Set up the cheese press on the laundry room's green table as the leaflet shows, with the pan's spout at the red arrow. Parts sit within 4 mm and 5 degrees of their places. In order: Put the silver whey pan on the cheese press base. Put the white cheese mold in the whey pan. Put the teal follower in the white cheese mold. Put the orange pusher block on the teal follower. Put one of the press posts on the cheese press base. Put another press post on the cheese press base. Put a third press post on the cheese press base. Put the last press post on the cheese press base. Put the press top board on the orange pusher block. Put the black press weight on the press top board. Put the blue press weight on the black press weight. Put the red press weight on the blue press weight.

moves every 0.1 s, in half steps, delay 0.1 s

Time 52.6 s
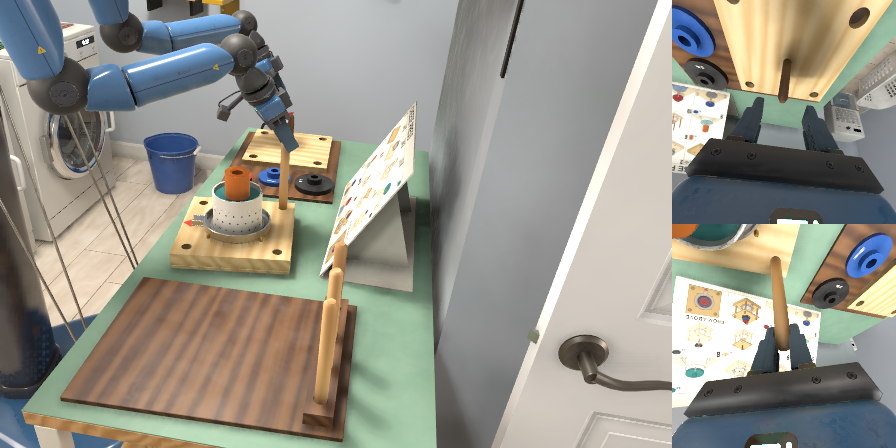C531 R485618527546586521459500591026e391576473 L473627625550586495509500600055e379577581

hold
hold
hold
hold
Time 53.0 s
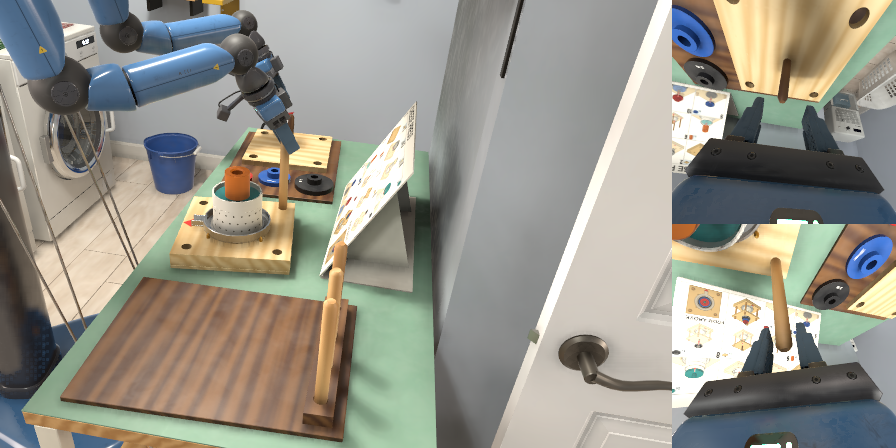C531 R485618527545587520459500591034e391576473 L473627625550586495509500600055e379577581

hold
hold
R482482490
R463464479
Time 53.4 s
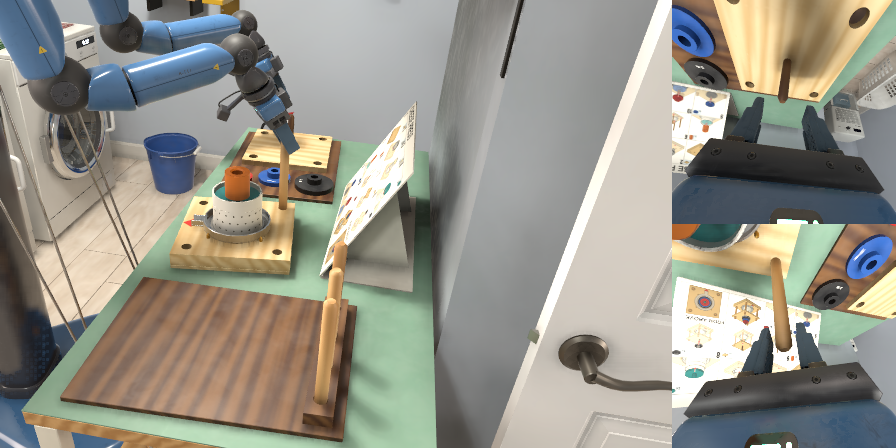C531 R485618527545587521459500591034e391576473 L473627625550586495509500600055e379577581

R450452463
R450448445500502500521
R479460420500506500500
R512478401500510500500
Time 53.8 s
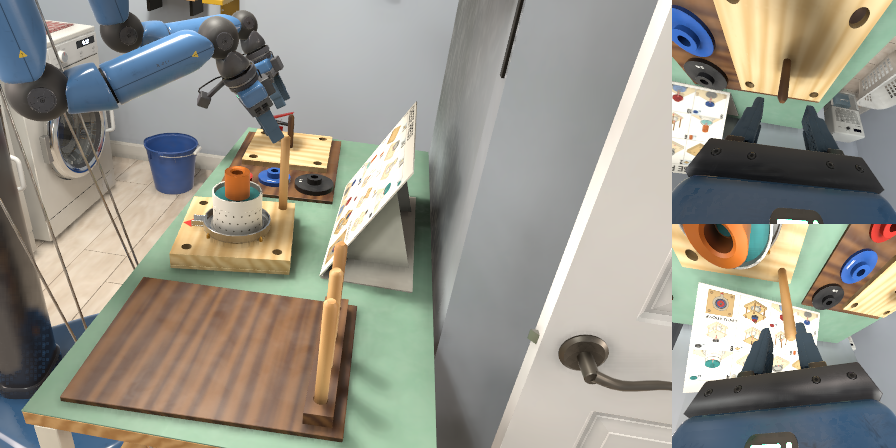C531 R477610521545587521459500591034e382578468 L473627625550586495510501600055e379577581

R531490394500512500500
R536494393500512500500
R537494395498512501500
R535494396498510501500
